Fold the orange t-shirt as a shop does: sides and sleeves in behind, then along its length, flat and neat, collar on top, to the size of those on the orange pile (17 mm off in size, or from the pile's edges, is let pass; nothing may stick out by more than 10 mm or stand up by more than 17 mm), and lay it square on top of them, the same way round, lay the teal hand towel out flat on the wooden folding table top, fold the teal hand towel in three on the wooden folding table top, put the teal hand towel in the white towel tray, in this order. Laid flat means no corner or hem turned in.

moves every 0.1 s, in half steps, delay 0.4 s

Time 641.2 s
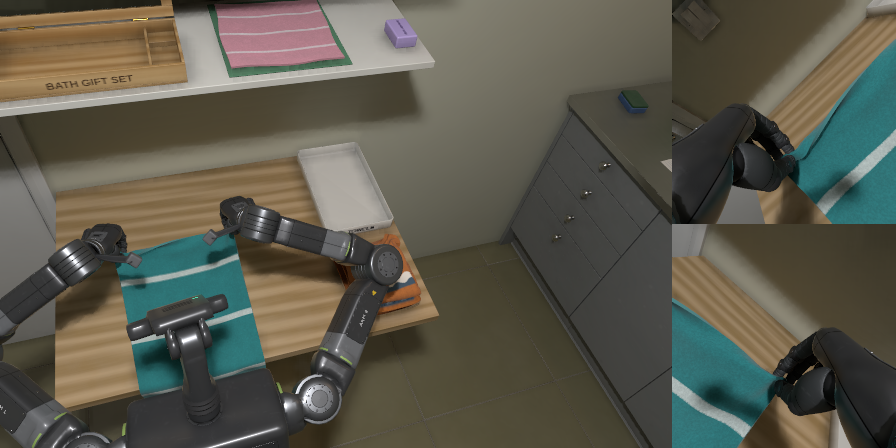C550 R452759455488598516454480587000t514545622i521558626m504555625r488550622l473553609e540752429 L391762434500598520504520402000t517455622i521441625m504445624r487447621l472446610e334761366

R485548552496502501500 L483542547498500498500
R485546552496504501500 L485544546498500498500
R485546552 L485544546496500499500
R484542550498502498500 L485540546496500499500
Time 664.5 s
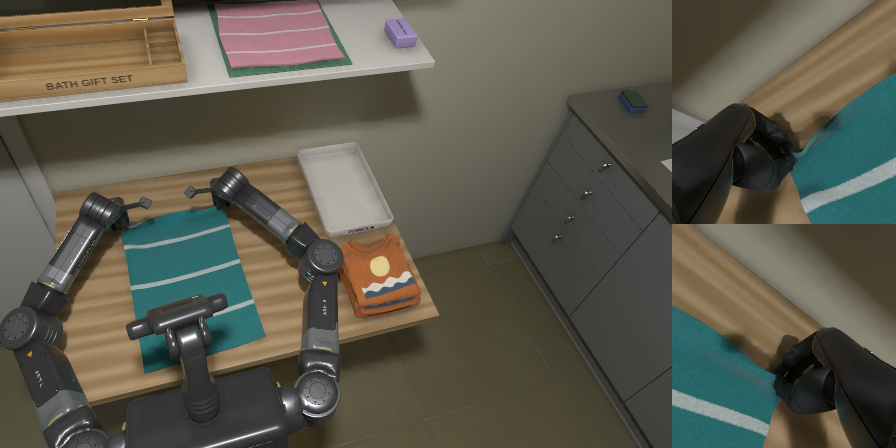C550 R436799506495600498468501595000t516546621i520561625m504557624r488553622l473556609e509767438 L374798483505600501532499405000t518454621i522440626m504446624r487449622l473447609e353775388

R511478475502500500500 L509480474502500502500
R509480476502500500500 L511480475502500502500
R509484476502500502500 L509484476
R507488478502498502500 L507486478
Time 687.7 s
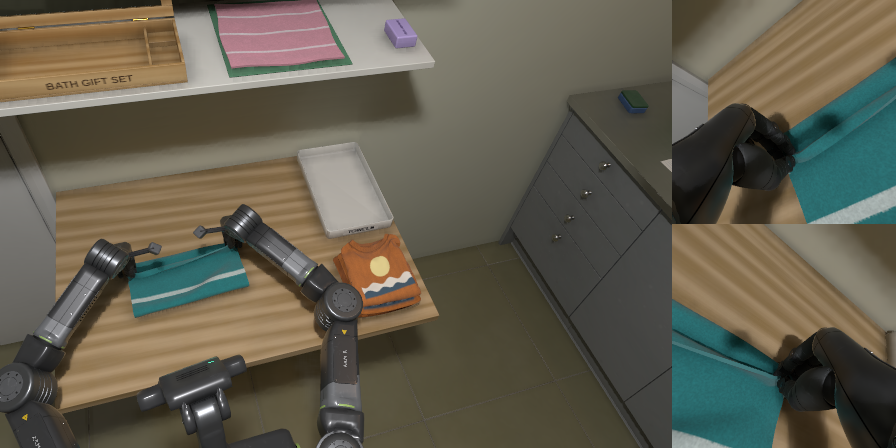C550 R448801472498600491468508594000t513551620i520557626m503552625r488547622l472550609e520768408 L387800446507600496534494406000t516455622i521442626m505446625r488450622l472449609e362772355

R502496498500502500500 L500498502
R502494498 L499498504500498498500
R500492500 L499496506
L497494507
L499496506
R500496498 L499496506
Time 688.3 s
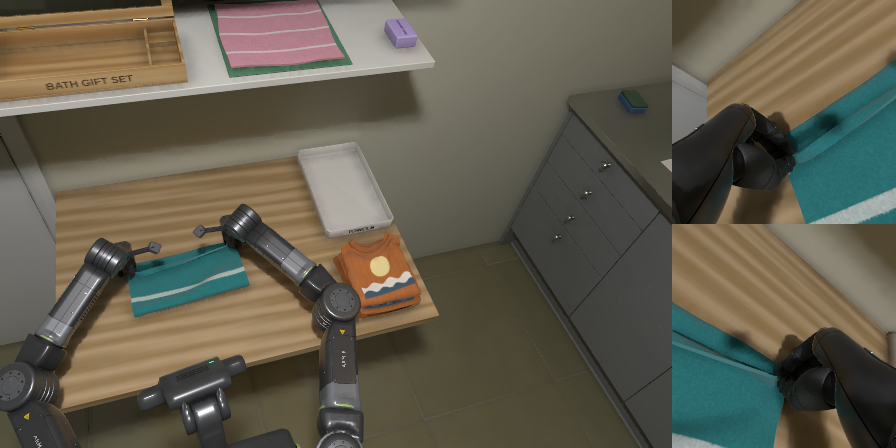C550 R447802474497600491468507594000t513551620i520557626m503552625r488547622l472550609e519768408 L387801447507600495534493406000t516455622i521442626m505446625r488450622l472449609e362772355

R500496500502502500500t504511495i500484494m502495498r500502500l500502500 L499496506t501483492i499515494m500505497r499499500l500498500
Rt503498501i500493497m501500499r500506500l499505500 L499496504t500498499i499507497m499500499r499495500l500494500
R500496502t501485504i500502499m500506500r500509500l500510500 L498498502t499509502i500500499m499495500r500493500l500491500
R498496502502500502500t500486504i498499499m501503500l501506500 L498498502t498509502r500493500l500494500
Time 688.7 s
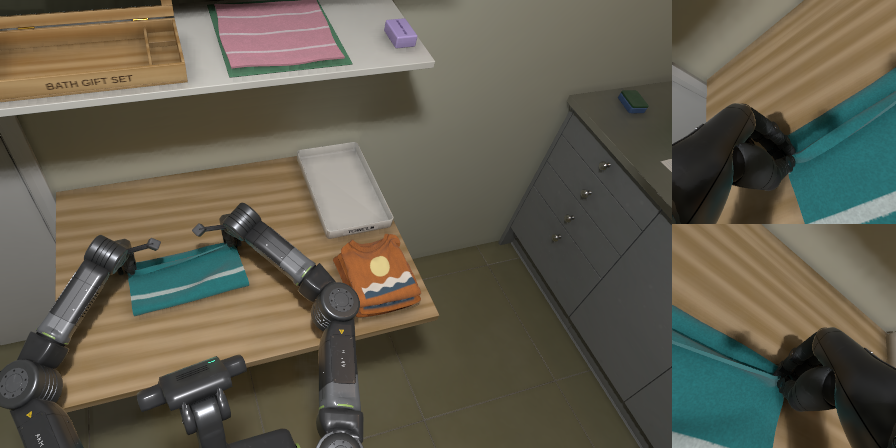C550 R447801474497600491468508595000t513551620i520557626m503552625r488547622l472550609e518767408 L386801449508600495535493406000t516455622i521442626m505447625r488450622l472449609e364772356

R498496502t501478505i498504499m502509500r500508500l501508500 L499498504502500502500t498514502i500495500m500492501r500492500l500493500
R498498502t501487502i499500499m502504500r500504500l500503500 L501498504t499506501i500497500m500497501r500496500l500497500
R498498502502500502500t500491500i500508499m501509500r500508500l500507500 L501498504502500502500t500507500i500494500m500494500r500493500l500493500
R498498502t500500499i500503500m500502500r500503500l500503500 L499498504502500502500t501501500i500498500m500498500r500497500l500497500
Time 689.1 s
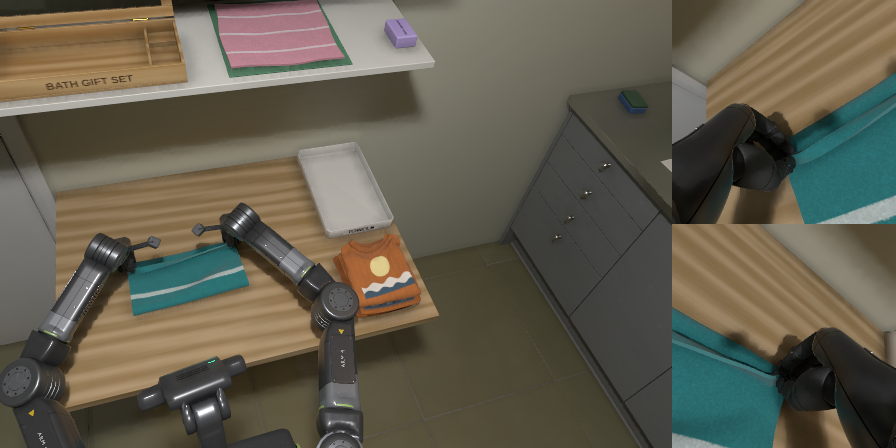C550 R447801474498600492469507595000t514550620i522558626m503554625r488553622l472555609e518767408 L386801450508600495534493406000t516458623i521442625m504444625r487446621l472443609e365772357

R499498504504500501500t500497499i500507500m499505500r500507500l500508500 L499498504504500501500t500506500i500494500m500494500r500493500l501493500
R499498506504500501500t500499500i500503501m499502500r500503500l500504500 L499498504504500501500t500502500i500498500m500498500r500498500l501498500
R497498507504500501500t500493500i500507500m499507500r500508500l500508500 L497498505504500501500t500507500i500493500m500494500r500494500l500493500
R497498507504500501500t500497500i500502500m500502500r500503500l500503500 L497496507504500501500t500502500i500498500m500498500r500498500l500498500
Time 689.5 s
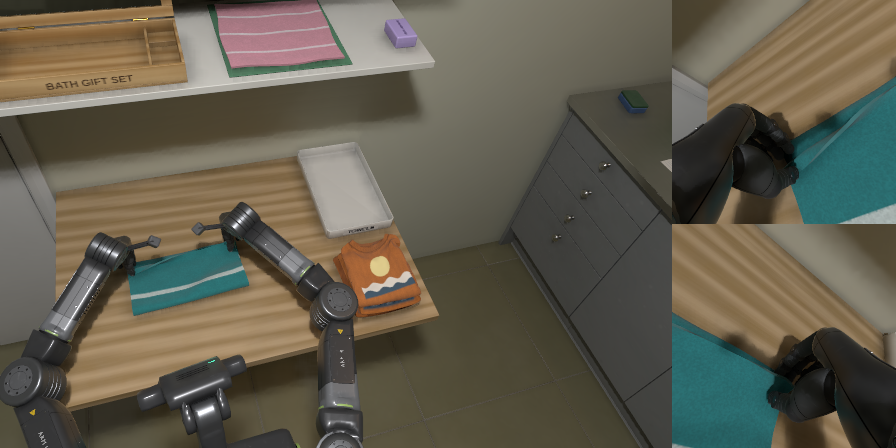C550 R446801476497600493469506595017t515529625i521561625m505562625r488561622l472562609e517767408 L386801452507600496535494406016t515469625i521438625m504438625r487438621l472436609e365772357

R497496507504500501500t500495500i500504500m500504500r500504500l500504500 L498496509504500501500t500504500i500496500m500496500r500496500l500496500
R498496509504500501500t500498500 L498496511504500501500
R498496511507500503500t500498500r500502500l500502500 L497496513507500503500t500503500i500497500m500497500r500497500l500497500
R498496511507500503500t500498500i500502500m500502500r500502500l500502500 L495496513507500503500
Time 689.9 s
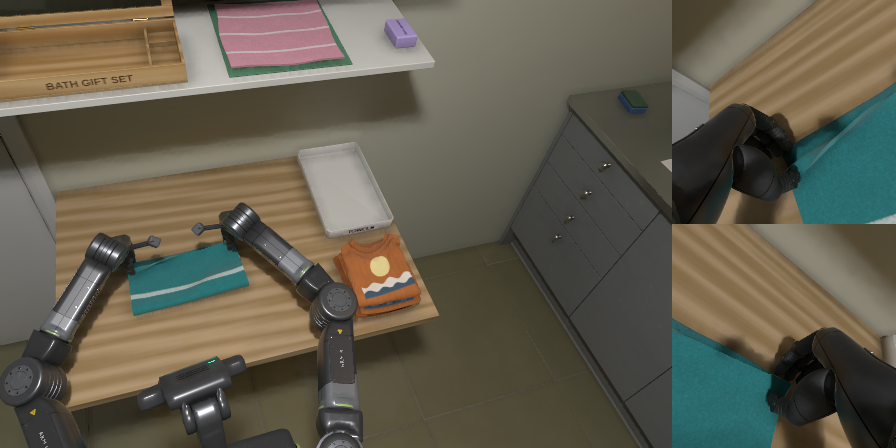C550 R446801477496600495469503595024t515528624i521567625m504566625r488566622l472569609e517768408 L385801453506600498535496406024t515473624i521434625m504434625r487433621l473431609e365772358

R496494509507500503500m500501500 L495496513507500503500
R494494510507500503500m500501500 L495494515507500503500l500499500
R492492510509500502500 L498492519507500503500
R490490510509500502500t500499500m500501500r500501500l500501500 L498490521509500502500t500501500i500499500m500499500r500499500
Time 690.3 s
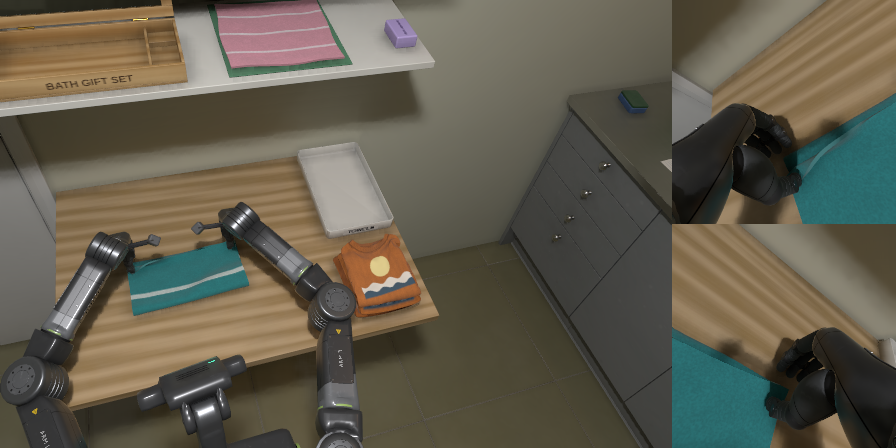C550 R445800479495600498469500595033t515523624i521571625m504571625r488571622l472573609e516768408 L385801455505600501535499406033t515477624i521429625m504429625r487429622l473427609e366772358

R488488509509500502500 L502488520509500502500e514492509
R489486504507500503500t500499500i500501500m500501500r500501500l500501500 L503486516509500502500t500502500i500499500m500498500r500499500l500499500
R490482500507500503500t500499500 L506482509507500503500
R491478498t500498500i500502500m500501500r500501500l500502500 L507478505i500498500r500498500l500498500
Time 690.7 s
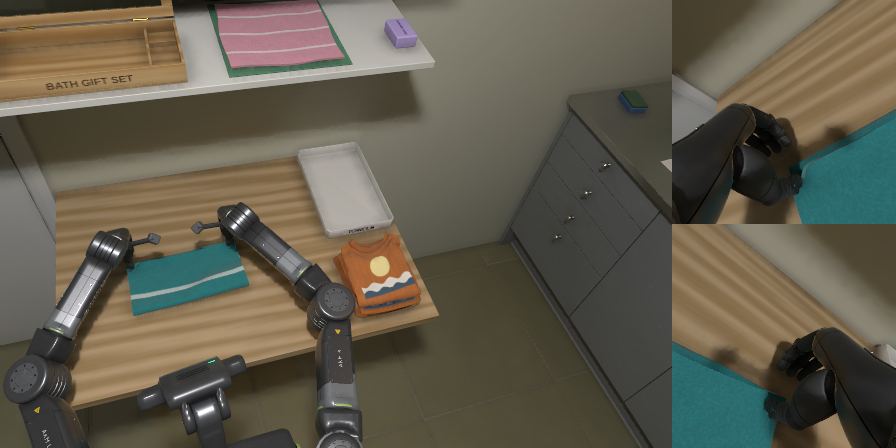C550 R444800482493600503469495595036t515521624i521572625m504572625r488573622l472575609e515768408 L383800459503600506534504406036t515478624i521428625m504428625r487427622l472425609e368772359

R491472496m500501500r500501500 L509472502502500502500
R493468495502500502500t500498500i500502500m500502500r500502500 L509468502502500502500t500502500m500499500l500498500
R493464495 L509462502504500501500l500499500
R493458495504500501500m500502500r500502500l500501500 L509458502i500499500m500498500r500499500l500499500
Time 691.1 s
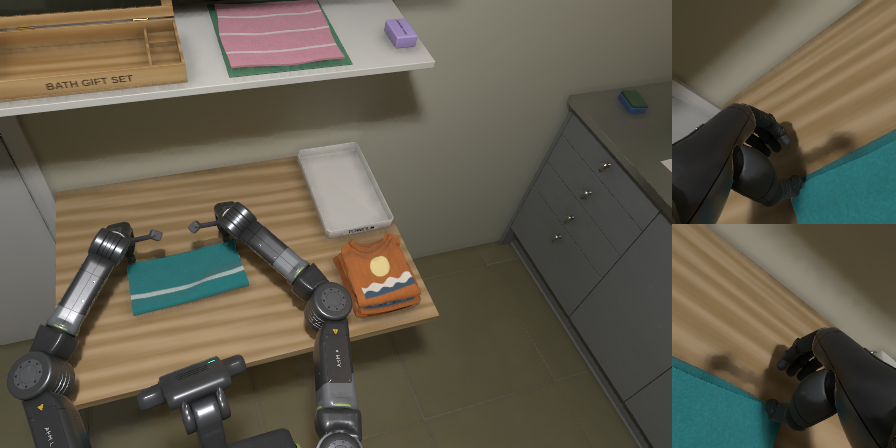C550 R442798484492599508469490595038t515520624i521573625m504573625r488574622l472576609e514767407 L384798463502599511534510407038t515480624i521427625m504426625r487426622l472424609e369771360

R490452494t500499500r500501500 L509454502502500502500l500499500
R492454493 L510454500502500502500
R495468495 L508466498
hold
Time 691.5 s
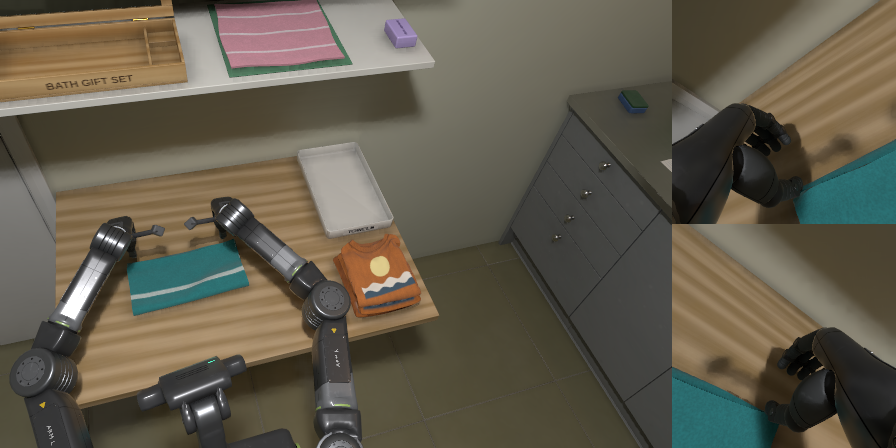C550 R440792484491599510469488594042t515519624i521575625m504575625r488576622l472577609e512765407 L385792464501599513534512407041t514481624i521425625m504425625r487424622l472422609e371768361

hold
hold
hold
hold
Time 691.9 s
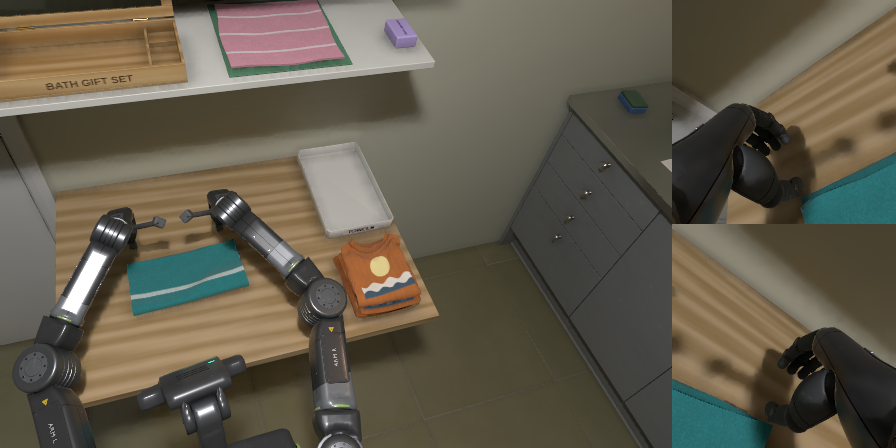C550 R438784483491599511469487594043t515518624i521576625m504576625r488577622l472578609e510760406 L387784465500599514534513407043t514482624i521424625m504424625r487424622l472421609e373764362

hold
R503496495 L501496496
hold
hold
hold
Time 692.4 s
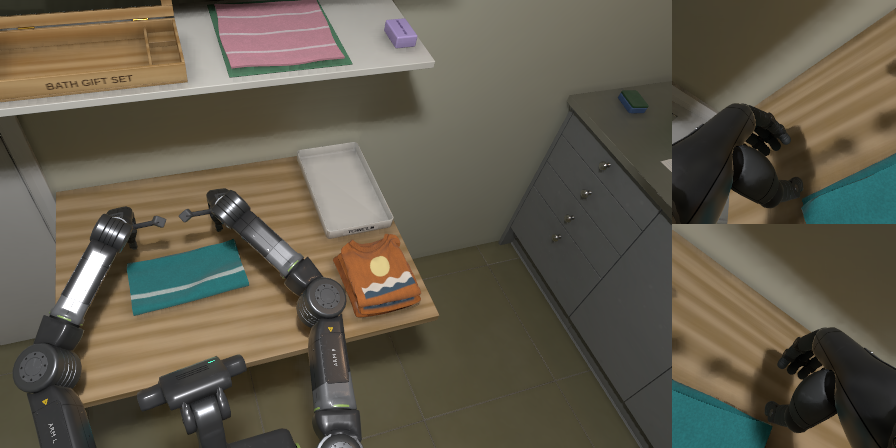C550 R438784483491599511469487594043t515518624i521576625m504576625r488577622l472578609e510760406 L387784465500599514534513407043t514482624i521424625m504424625r487424622l472421609e374764362

hold
hold
hold
hold
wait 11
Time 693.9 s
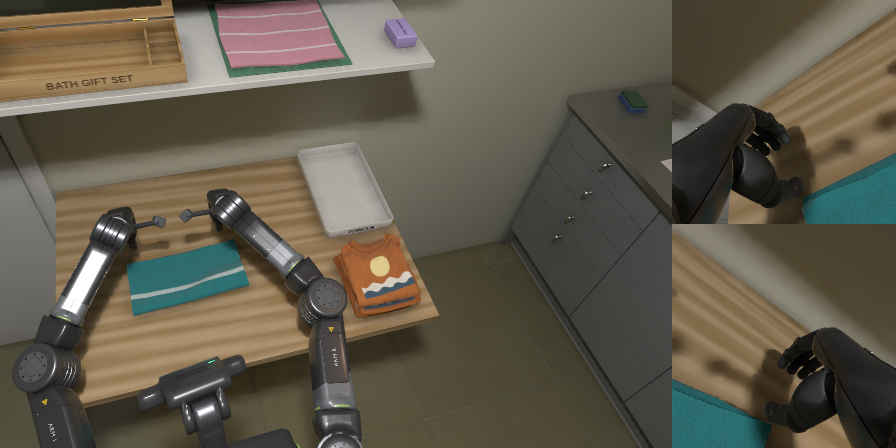C550 R438784483491599511469487594043t515518624i521576625m504576625r488577622l472578609e510760406 L387784465500599514534513407043t514482624i521424625m504424625r487424622l472421609e373764362

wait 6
L501498496
R505498493 L503498493 B502500500
R505498487 L505498487 B505501500
R509498484 L507498484 B508501500
R508500480 L508500480 B510501500
R511498477 L509498476 B512501500
R512496471 L512496471 B513501500
R514496468 L514496468e481498488 B514502500
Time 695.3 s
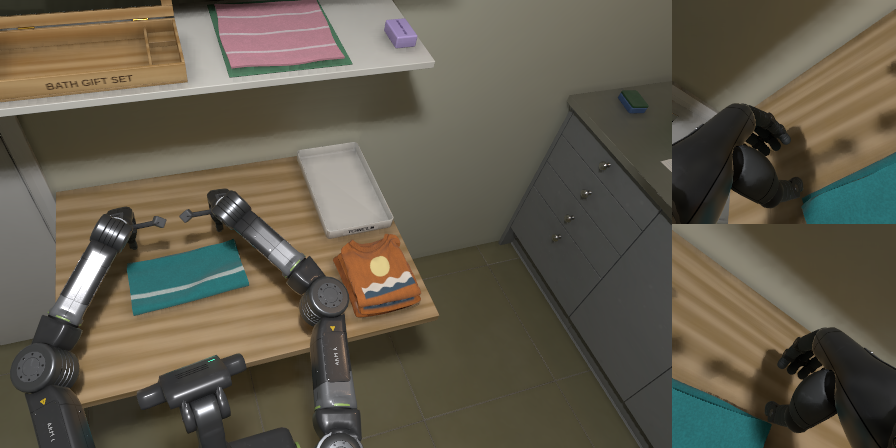C550 R438784483491599511469487594043t515518624i521576625m504576625r488577622l472578609e511760407 L387784464500599514534514407043t514482624i521424625m504424625r487424622l472421609e372764362

R513496466 L515498466 B515502499
R513498466 L513498466 B516502499
R513498466 L513498466 B516502500
R514498468 L514496468 B515502500
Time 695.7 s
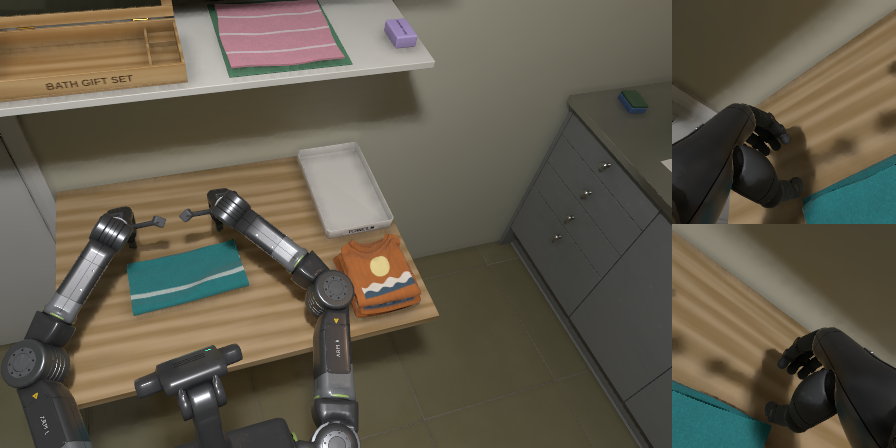C550 R438784483491599511469486594043t515518624i521576625m504576625r488577622l472578609e514761412 L387784465500599515534514407043t514482624i521424625m504424625r487424622l472421609e367765365

R514498470 L512496469 B514501500
R512496471 L512496471 B513501500
R511496475 L511498477 B511501500
R508498480 L508498482 B508501500
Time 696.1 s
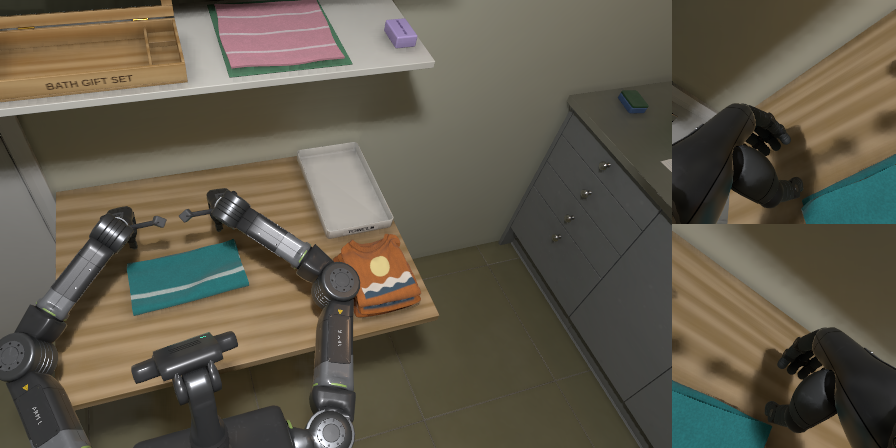C550 R438784483491599511469486594043t515518624i521576625m504576625r488577622l472578609e518761418 L387784465500599515534514407043t514482624i521424625m504424625r487424622l472421609e360765368

R507496484 L507496484 B506501500
R504496491 L504496489 B504501500
hold
hold
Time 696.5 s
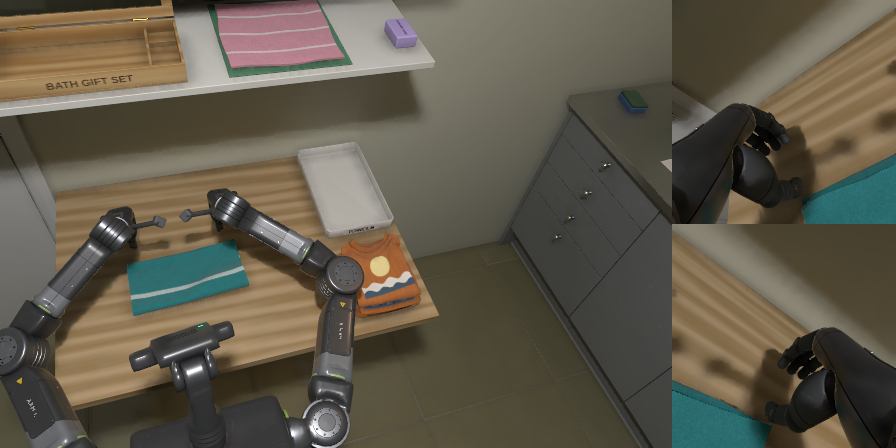C550 R438784483491599511469487594043t515518624i521576625m504576625r488577622l472578609e520762423 L387784465500599514534514407043t514482624i521424625m504424625r487424622l472421609e355766371

L502498498
hold
hold
hold
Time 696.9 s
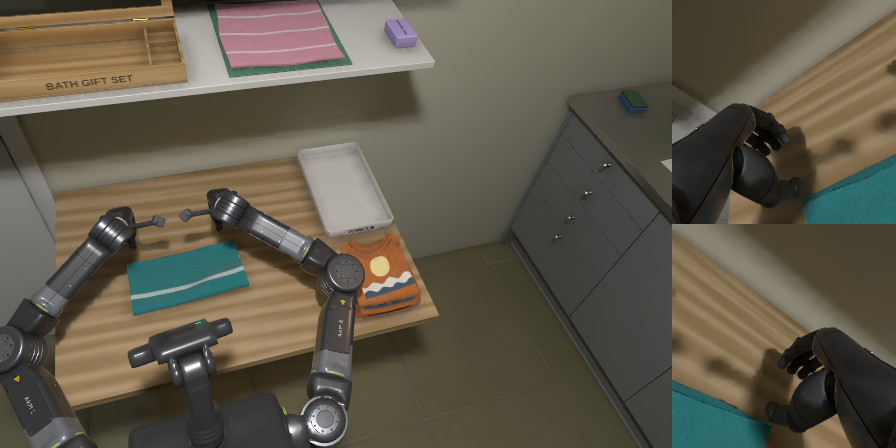C550 R438784483491599511469487594043t515518624i521576625m504576625r488577622l472578609e521761424 L386784465500599514534513407043t514482624i521424625m504424625r487424622l472421609e353766372

R501498494498504500500 L505498495498502500500m500501500
R500498492496508499500 L509500492496506499500
R499500488494510499500 L514502489493510497500
R499504488491512498500 L514506489491510498500
R501508485491514498500 L514510487491510498500
R501510485491514498500 L515512486489512498500
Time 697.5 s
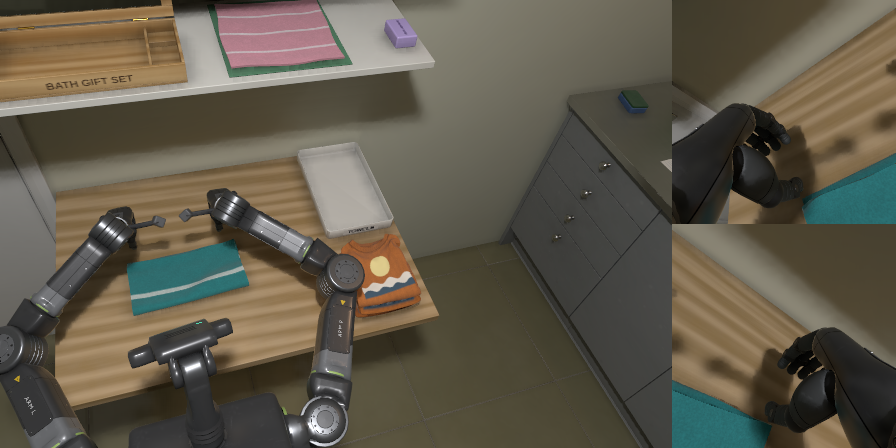C550 R438784483491599511470487595043t515518624i521576625m504576625r488577622l472578609e520761424 L387784465500599514534513407043t514482624i521424625m504424625r487424622l472421609e353766372

R501514485489514498500 L514514487489514496500
R501518485489516498500 L514516489489514496500m500499500
R501522487489518498500 L510520488489514496500
R501522487489516496500 L508522488489514498500
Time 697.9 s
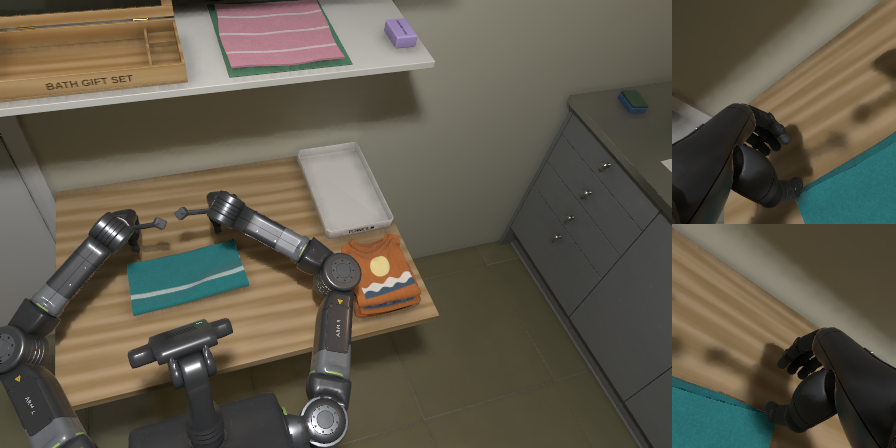C550 R438785481493600506478492597043t515518624i521576625m504576625r488577622l472578609e518761424 L389786463502600509528508404043t514482624i521424625m504425625r487424622l472421609e354766372

R502524489489514498500 L506524489489510498500
R504526489489512498500 L504526491491508498500
R504530491490512500500 L504528491491506498500
R505530493492510500500 L503528493494506499500
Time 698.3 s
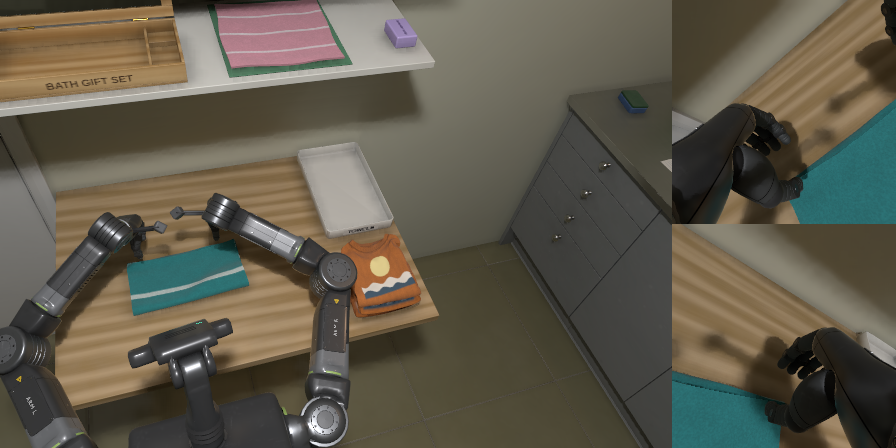C550 R438788478494600501486498599043t515518624i521576625m504576625r488577622l472578609e516761424 L392789461505600502520501402043t514482624i521424625m504424625r487424622l472421609e354768373

R503530493494508499500 L503528493494504499500
R503524493494508499500 L503524493494504499500
R501514496 L501512496
hold
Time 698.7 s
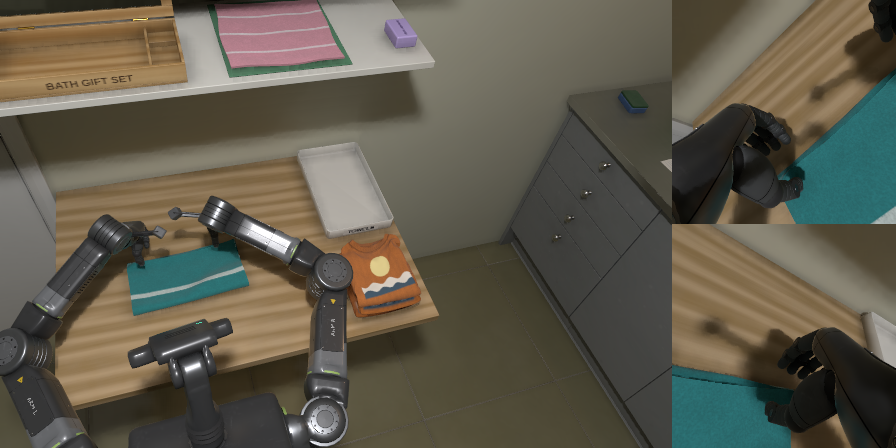C550 R439794476495600493497506600043t515518624i521576625m504576625r488577622l472578609e514762425 L393795458506600494513493401043t514482624i521424625m504424625r487424622l472421609e354771373

R502500498
hold
hold
hold
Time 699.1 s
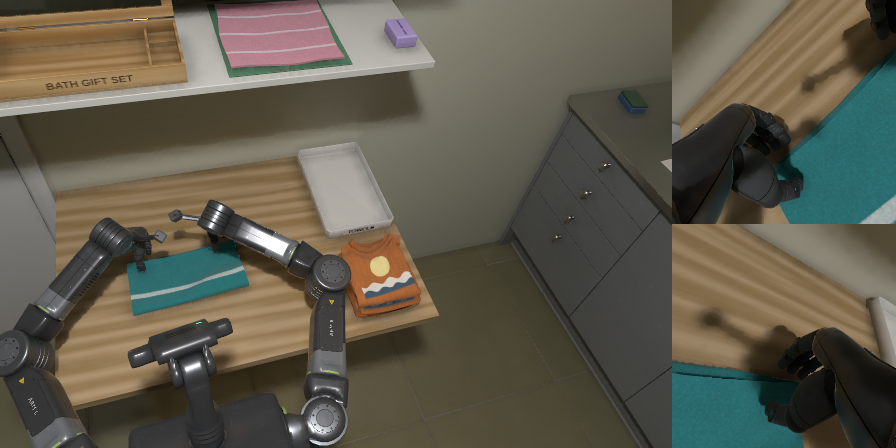C550 R439799475495599489502511599043t515518624i521576625m504576625r488577622l472578609e513765425 L393800457507599490510489401043t514482624i521424625m504424625r487424622l472421609e354773373

hold
R500498500 L500500500
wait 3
L502496498
hold
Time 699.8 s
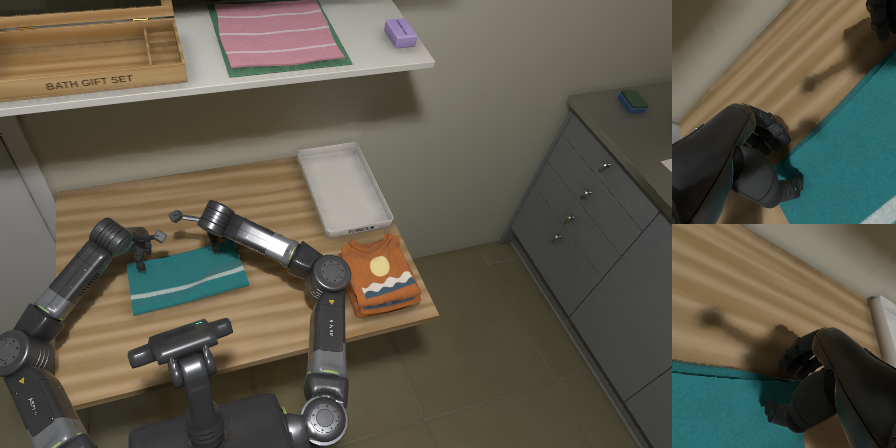C550 R439800475495599489502511599043t515518624i521576625m504576625r488577622l472578609e513765425 L393800458507599490510489401043t514482624i521424625m504424625r487424622l472421609e354773373

L502498498
R502502498 L502502498
R502506498 L502506498
R502508498 L502508498
R500506498 L502508498
R500506498 L500506498
